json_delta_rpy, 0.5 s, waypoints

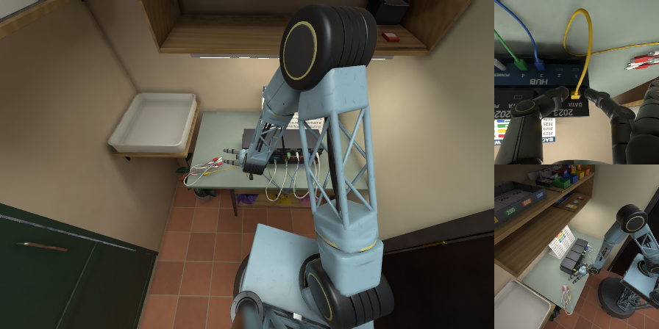R 565 381 111, 63 26 -73, -32 95 7, 29, tips 0 -27 176, 30 124 157, 0 25 178, -30 125 157. Base. Camera 8 224 899, 53 16 -83, 28 -96 0

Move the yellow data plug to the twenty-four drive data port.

{"arm": {"position": {"x": -0.5, "y": -0.1, "z": 0.0}, "rotation": {"roll": 0.0, "pitch": 0.0, "yaw": -0.2}, "grip": 0.07, "thumb": {"thumb_x": 0.0, "thumb_y": 11.0, "thumb_z": 0.0}, "index": {"index_x": 0.0, "index_y": 0.1, "index_z": 0.1}, "middle": {"middle_x": 0.0, "middle_y": -8.2, "middle_z": 0.0}, "ring": {"ring_x": 0.0, "ring_y": -0.3, "ring_z": 0.1}}, "base": {"forward": -0.1, "left": 0.0, "turn_left": 0.0}}
